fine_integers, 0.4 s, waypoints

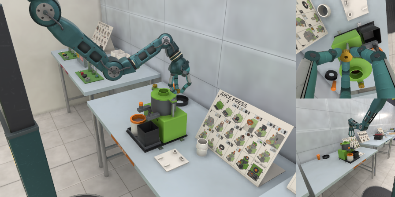R 561 -209 329, 0 0 -100, -53 85 0, 20, tips 0 -17 151, 16 9 151, -16 9 151. Base. Camera -193 -1010 860, 52 72 -46, 80 -59 -2
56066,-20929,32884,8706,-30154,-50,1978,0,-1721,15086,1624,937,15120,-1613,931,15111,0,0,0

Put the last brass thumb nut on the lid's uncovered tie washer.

56025,-21168,32855,8705,-30161,-65,490,0,-442,14417,222,-463,14119,-219,-465,14124,-2,1,556
